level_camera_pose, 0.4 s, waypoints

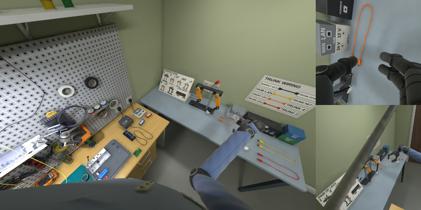R 713 828 507, 21 84 50, -34 54 -77, 47, tips 0 -35 176, 15 34 178, -15 34 178. Base. Camera 960, 0 73 69, 100 0 0
R678707377521584550466554423047t500500500i500500500m500500500 B500500500

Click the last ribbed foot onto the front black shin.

R693714353504592540426529440047
